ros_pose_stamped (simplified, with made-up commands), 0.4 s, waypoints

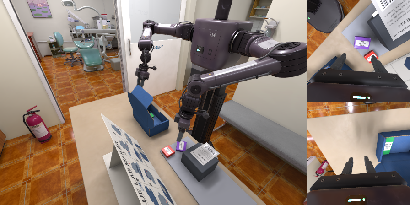R 486 -218 162, 26 0 -96, 0 100 0, 35. L 491 237 103, 7 -8 -99, 71 71 0, 79. Base. Camera 880 582 635, -45 -69 -57, -85 53 2
right_pose: {position: {x: 0.4863, y: -0.2177, z: 0.1616}, orientation: {x: -0.001, y: 0.991, z: 0.001, w: 0.133}}
right_gripper: {position: 0.0348}
left_pose: {position: {x: 0.4906, y: 0.2370, z: 0.1027}, orientation: {x: 0.382, y: 0.923, z: -0.021, w: 0.049}}
left_gripper: {position: 0.0788}
base: {forward: 0.0000, left: 0.0000, turn_left: 0.000}

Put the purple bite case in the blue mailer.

right_pose: {position: {x: 0.4871, y: -0.2184, z: 0.1608}, orientation: {x: -0.001, y: 0.991, z: 0.001, w: 0.133}}
left_pose: {position: {x: 0.4885, y: 0.2569, z: 0.0864}, orientation: {x: 0.398, y: 0.916, z: -0.022, w: 0.048}}
base: {forward: 0.0001, left: 0.0002, turn_left: -0.001}
